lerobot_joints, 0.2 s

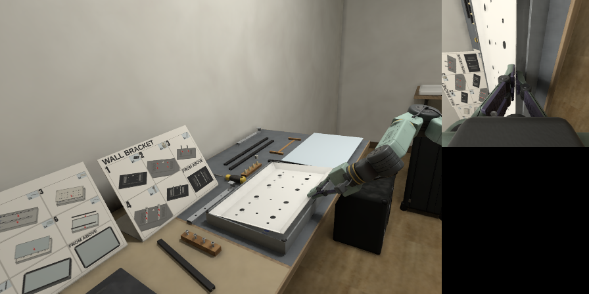R joints -5 104 -87 126 -128 83 2, 498 494 68, 55 54 -64, -46 -45 -77, 2. Torso joints 548. Base. Camera -237 875 548, 94 -10 -34, -14 -99 -9
{"j1.pos": -5.1, "j2.pos": 103.9, "j3.pos": -87.4, "j4.pos": 125.7, "j5.pos": -127.7, "j6.pos": 83.1, "j7.pos": 2.0, "grip.pos": 1, "t1.pos": 548.1, "forward.pos": 0.0, "left.pos": 0.0, "turn_left.pos": 0.0}

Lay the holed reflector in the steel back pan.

{"j1.pos": -5.4, "j2.pos": 103.6, "j3.pos": -88.1, "j4.pos": 126.0, "j5.pos": -128.5, "j6.pos": 83.1, "j7.pos": 2.6, "grip.pos": 0, "t1.pos": 548.2, "forward.pos": 0.2, "left.pos": 0.0, "turn_left.pos": 0.0}
